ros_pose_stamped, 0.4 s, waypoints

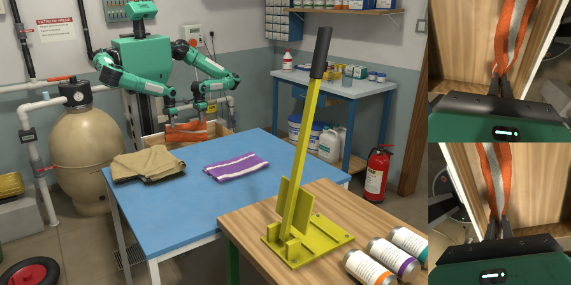R 387 19 854, 0 0 -100, 100 -3 0, 12. L 408 205 853, 0 2 -100, -100 2 0, 6. Base. Camera 2196 -672 1586, -80 43 -41, 49 87 -5
right_pose: {position: {x: 0.3872, y: 0.0191, z: 0.8542}, orientation: {x: 0.717, y: 0.697, z: -0.002, w: 0.001}}
right_gripper: {position: 0.0121}
left_pose: {position: {x: 0.4079, y: 0.2052, z: 0.8535}, orientation: {x: -0.701, y: 0.713, z: 0.006, w: 0.005}}
left_gripper: {position: 0.0059}
base: {forward: 0.0000, left: 0.0000, turn_left: 0.000}

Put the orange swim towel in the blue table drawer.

right_pose: {position: {x: 0.3462, y: 0.0204, z: 0.8373}, orientation: {x: 0.717, y: 0.697, z: -0.002, w: -0.003}}
right_gripper: {position: 0.0084}
left_pose: {position: {x: 0.3590, y: 0.2065, z: 0.8362}, orientation: {x: -0.701, y: 0.713, z: 0.006, w: 0.005}}
left_gripper: {position: 0.0053}
